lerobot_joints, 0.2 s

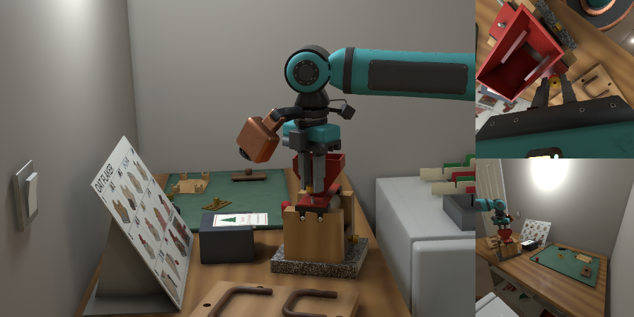R joints 11 -15 101 0 93 -55, 492 -82 181, 0 0 -100, -69 72 0, 23. Base. Camera 557 1390 616, 5 -97 -25, -100 -4 -5
{"j1.pos": 10.8, "j2.pos": -14.7, "j3.pos": 101.1, "j4.pos": 0.1, "j5.pos": 93.4, "j6.pos": -54.8, "grip.pos": 21, "forward.pos": 0.0, "left.pos": 0.0, "turn_left.pos": 0.0}

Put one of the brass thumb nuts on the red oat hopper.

{"j1.pos": 10.6, "j2.pos": -14.6, "j3.pos": 101.5, "j4.pos": -0.2, "j5.pos": 93.5, "j6.pos": -55.1, "grip.pos": 11, "forward.pos": 0.0, "left.pos": 0.0, "turn_left.pos": 0.0}
